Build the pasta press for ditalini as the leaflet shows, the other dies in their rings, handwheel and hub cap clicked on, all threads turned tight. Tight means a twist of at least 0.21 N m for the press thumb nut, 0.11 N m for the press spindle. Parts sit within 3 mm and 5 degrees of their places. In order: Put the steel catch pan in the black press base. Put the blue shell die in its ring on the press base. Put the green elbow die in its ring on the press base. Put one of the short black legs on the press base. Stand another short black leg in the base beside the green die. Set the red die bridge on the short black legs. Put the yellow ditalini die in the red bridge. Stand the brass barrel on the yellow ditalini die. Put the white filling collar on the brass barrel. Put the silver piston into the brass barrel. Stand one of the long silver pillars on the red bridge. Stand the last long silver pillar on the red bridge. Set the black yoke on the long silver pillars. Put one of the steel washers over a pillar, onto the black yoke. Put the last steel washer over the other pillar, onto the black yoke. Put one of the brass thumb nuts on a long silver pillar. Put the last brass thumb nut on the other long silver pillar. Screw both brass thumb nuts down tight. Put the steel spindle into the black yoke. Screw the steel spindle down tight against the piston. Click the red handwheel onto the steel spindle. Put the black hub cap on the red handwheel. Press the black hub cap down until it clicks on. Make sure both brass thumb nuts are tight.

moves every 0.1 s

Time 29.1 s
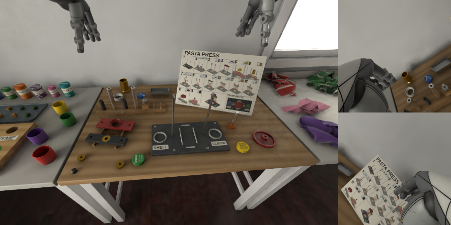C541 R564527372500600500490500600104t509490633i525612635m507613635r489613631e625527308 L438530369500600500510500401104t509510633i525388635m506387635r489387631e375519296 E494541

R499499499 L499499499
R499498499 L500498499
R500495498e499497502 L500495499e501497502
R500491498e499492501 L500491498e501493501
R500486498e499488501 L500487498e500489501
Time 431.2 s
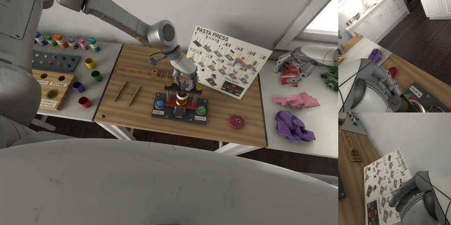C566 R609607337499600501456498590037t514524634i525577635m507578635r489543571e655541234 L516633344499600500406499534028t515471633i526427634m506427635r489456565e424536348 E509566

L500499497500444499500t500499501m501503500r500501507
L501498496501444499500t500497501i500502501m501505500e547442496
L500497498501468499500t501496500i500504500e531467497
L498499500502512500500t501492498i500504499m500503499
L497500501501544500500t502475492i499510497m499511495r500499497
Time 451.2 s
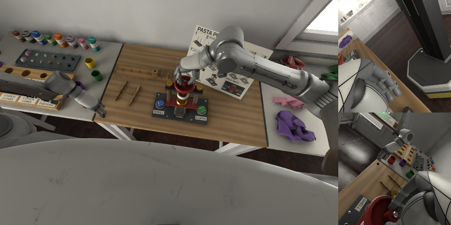C566 R518627344498600501401498516018t516533633i522569636m506566635r488547560e619587297 L401679331500600500409500541029t515472634i525427635m507427635r489456571e362556303 E509566

Rt499496500i500504500m500505500
Rt498491500i502509499m500510500r500498505
Rt499492501m500511500r500499505
Ri502504500m501506500r501499506
Ri502499500m500501500r501499506
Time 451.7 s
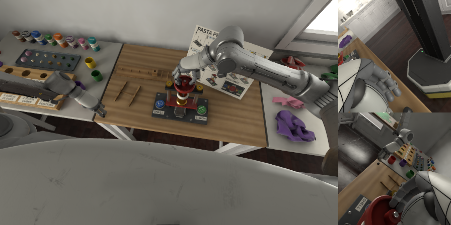C566 R518627344498600501401498516036t514525634i524578635m506577635r489545565e618587297 L401679331500600500409500541029t515472634i525427635m507427635r489456571e362556304 E509566

hold
Rt500501500r500499504
Rr500499502
hold
hold
R501493498 L501505499
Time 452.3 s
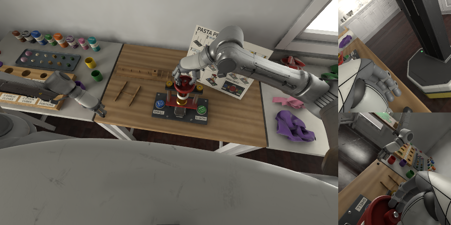C566 R518627344498600501401498516034t514526634i526576635m506577635r489543571e618587297 L401679331500600500409500541029t515472634i525427635m507427635r489456571e362556304 E509566

R501487498 L501511499
R501485499 L502517499
R501486499 L501520499
R501491499 L501517499
L501511499501500500500t500499500i500501500m500502500
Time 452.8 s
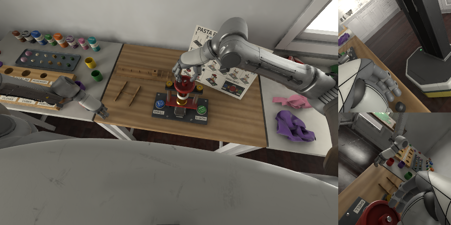C566 R518621344498600501401498516034t514526634i526576635m506577635r489543571e619584298 L401688331500600500409500541029t515472634i525427635m507427635r489456571e365564305 E509566

L501506499t501496500i500504500m500505500
L501503498
L501501499i500504500m500505500
L501500499500500500500t500497500i500504500m500505500
Li500504500m500505500
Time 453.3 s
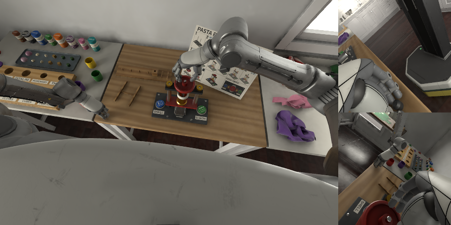C566 R518621344498600501401498516034t514526634i526576635m506577635r489543571e619584298 L401690331500600500409500541019t516468634i525432635m507434635r489456571e365566305 E509566

Lt500497500i500504500m500505500
Lt500497500i500504500m500505500
Lt501497500i500504500m500505500
Lt500501500i500504500m500500499
Li500505500m500499499
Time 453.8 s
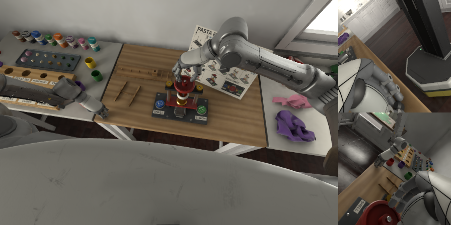C566 R518621344498600501401498516034t514526634i526576635m506577635r489543571e619584299 L401690331500600500409500541013t516467634i525438635m507438636r489456571e365566305 E509566

R501499499 Li500503500
Lt501490498i499502499m500505499
Lt502482495i499505497m500509497r500500497
Lt501486497i499504498m500507498
Lt501486496i499506498m499507497r500500497
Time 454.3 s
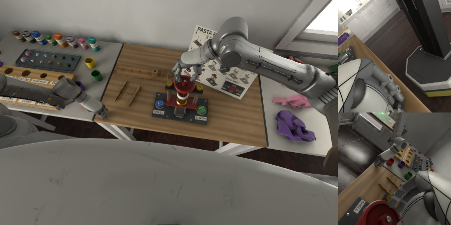C566 R518621344498600501401498516034t514526634i526576635m506577635r489543571e619584298 L401690331500600500409500541010t516465634i526439635m507439635r489456569e365566305 E509566

Lt501486496m499508497r500500497
Lt501486495r500500497
R504498498500501500500 L501495499t501485495i498507497m500508496r500500497
R510495497500503500500 L501488499t501485495r500499497
R520489496500507500500 L504481497500499500500t501485496i498508497r500499497
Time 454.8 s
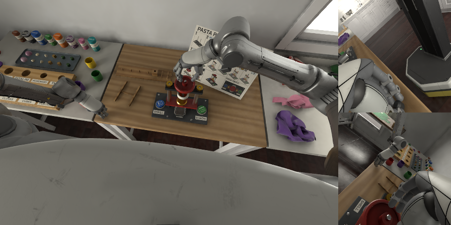C566 R520620344499600501402498518034t514526634i526576635m506577635r489543571e621583297 L402688331500600500409500541009t516465634i525439635m507439635r489456564e365564304 E509566

R532484494500512500500 L511478494500498500500t501484495m499508496r500499497
R542481493500515500500 L524486488500495500500t501484495m499509496
R548481494500515500500 L537501482500492500500t501483495r500499498
R550485495500515500500 L544509479500490500500t501483495i499509497e503511501
R551489496500515500500 L545507479500488500500t501481493i498510496m500510495r500498499e502511499
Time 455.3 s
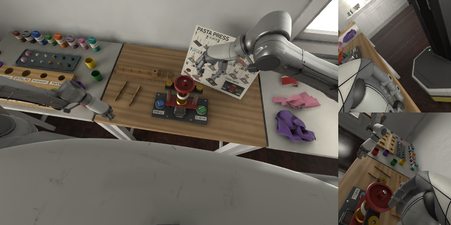C566 R541611342498600502409498542034t514526634i526576635m506577635r489543571e636576282 L415685325500600500405500530009t516464634i525438635m506440635r489454561e363561304 E509566

R552491497499514500500 L544498478500485499500t501481493e498508494
R552492496499514500500 L544489478501483499500t501481493
R552493496500514499500 L543483480501483500500t501481493
R552495495500514499500 L543479482500483500500t501481493
R552496496500515500500 L542477485500484499500t501481494
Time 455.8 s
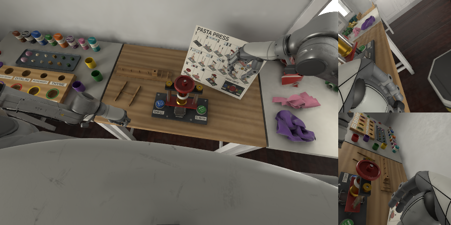C566 R569607340499600501424498565034t514526634i526576635m506576635r489543571e650565260 L438680314499600500400499501009t516464634i525439635m507440635r489453560e361564300 E509566

R553497496500516500500 L541475491501487499500t501481494
R553498496500515500500 L539472497501490499500t501481494
R553498496500515499500 L538469503500493499500t501480494
R551498496500515499500 L536466509500496500500t501480493
R548499496500514500500 L535464514t501480493
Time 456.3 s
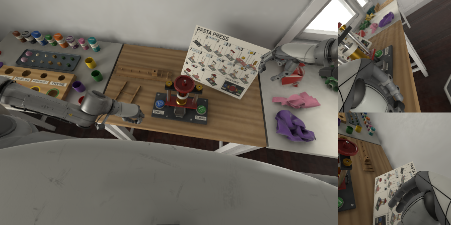C566 R597606339499600502445498584034t514526634i526576635m506576635r489543571e655550240 L459665314500600500401500484009t516464634i525439635m507440635r489453560e365563307 E509566

R539500497500511500500 L534462517t501480493
R527499498500507499500 L534461518500501499500t501481493
R514499498500504499500 L533462518500502499500t501481493
R505499498 L533462518t501481493
L533461519500501500500t501481493e532466532
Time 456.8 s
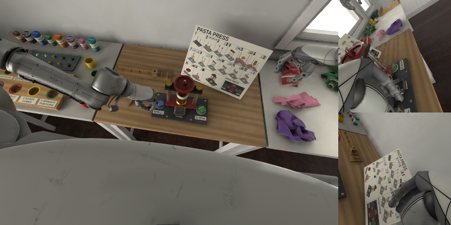C566 R610606338499600501456498590034t514526634i526576635m506576635r489543571e655543234 L477645324500600500401500485009t516464634i525439635m507440635r489453560e377550323 E509566

L533461518500501500500t501481493
L533462518501502500500t501481493
L534461518t500481494m499511495
L534462518500501500500t500481494
L534465519500501500500t500481494
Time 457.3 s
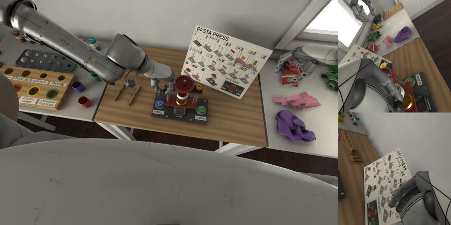C566 R610606337499600501456498590034t514526634i526576635m506576635r489543571e655543233 L496624334500600500401500487009t516465634i525439635m507440635r489453560e395530336 E509566

L537474519t500480493
L541487519501501499500t500480493
L537496516t500480493
L527500512500501500500t500480493
L515501506t500480493m499510494e522496506
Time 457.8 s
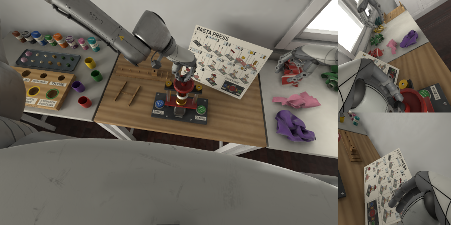C566 R610606337499600501456498590034t514526634i526576635m506576635r489543571e655543233 L515617343499600500401499489009t516465634i525439635m507440635r489453560e415521343 E509566

L505501501t500480493e510499503
Lt500480494i499509497
Lt500480493
L498499499t500480493
Lt500481493
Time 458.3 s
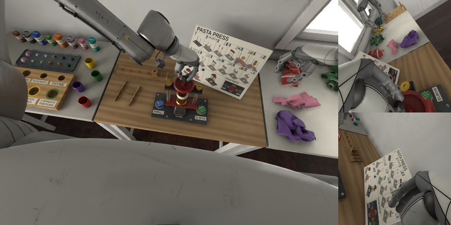C566 R610606337499600502456498590034t514526634i526576635m506576635r489543571e655543233 L517618344500600500401500489008t516464634i526439635m506440635r489453560e417521344 E509566

Lt500481493
R498499499 Lt500481494
L498499499t500481494
R498499499 Lt500481494
Lt500481493
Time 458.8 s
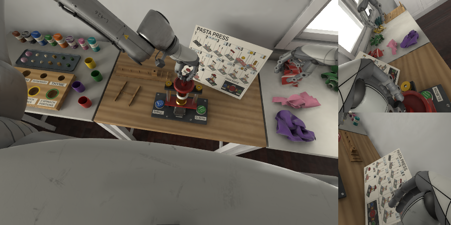C566 R609606337499600502456498590034t514526634i526576635m506576635r489543571e655543234 L517618344500600500401500489008t516464634i526439635m506440635r489453560e417520344 E509566

Lt500481493
L499500499t500481493
L498502499t500481493
L498503499t500481493
L498505500t500481494
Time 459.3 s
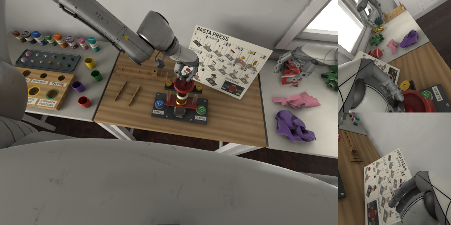C566 R609606338499600502456498590034t514526634i526576635m506576635r489543571e655543234 L516619344500600500401500489008t516464634i526439635m506440635r489453560e416521344 E509566

L498506500t500481494
L498506499t500481494
L499505499t500481493
L499503499t500481493
L498502499t499481493
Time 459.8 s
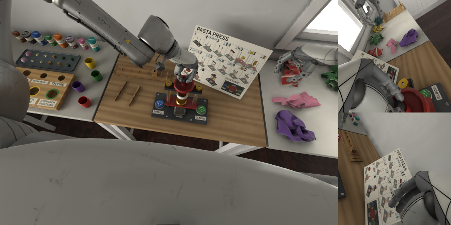C566 R609606338499600502456498590034t514526634i526576635m506576635r489543571e655543234 L517622344500600500401500490008t516464634i526439635m506440635r489453560e416525345 E509566

Lt499482494i497510496
Lt499482494
Lt499482494
Lt499482494
Lt500476491i498513495m499513494
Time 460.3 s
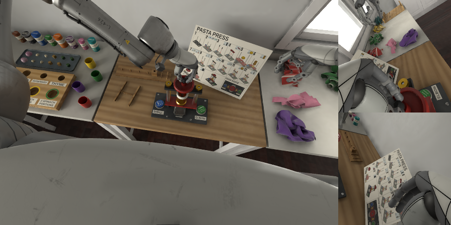C566 R609606338499600502456498590034t514526634i526576635m506576635r489543571e655543234 L516622344500600500401500490008t516464634i525439635m506440635r489453560e416525345 E509566

L498501499t503462481i496520490m499520488r500501501
Lt503465484i496518492m499518490
L498501500t500488496i499506498m500506497r499500500
Lt500502500i501500500m501499500r500499499
Lm500499500
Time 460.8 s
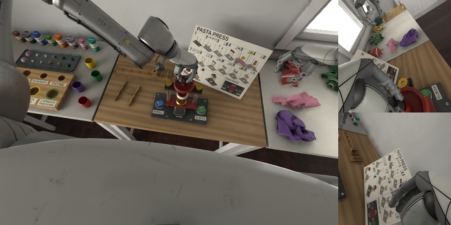C566 R609606338499600502456498590034t514526634i526576635m506576635r489543571e655543234 L516622345500600500401500490009t516464634i526438635m506440635r489453560e416525345 E509566

Lt500501500i500499500m500499500
Lt500501500i500499500m500499500
Lt500503500i500497500m500497500
Lt499507500i500492500m500490500r500502503
Li500491499m500489500r500501505
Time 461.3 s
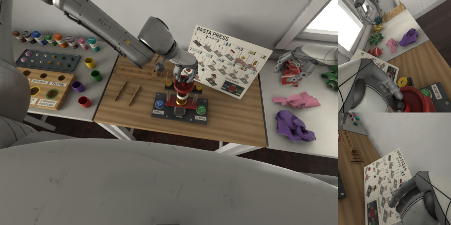C566 R609606338499600502456498590034t514526634i526576635m506576635r489543571e655543234 L516622345500600500401500489019t515469634i526433636m506435635r489453560e416525345 E509566

Lt500503500i500494499m500493500r500501507
Lt500499500i500498500r500501506
Lr500501505
L499498499r500502504
L499493499i500501500
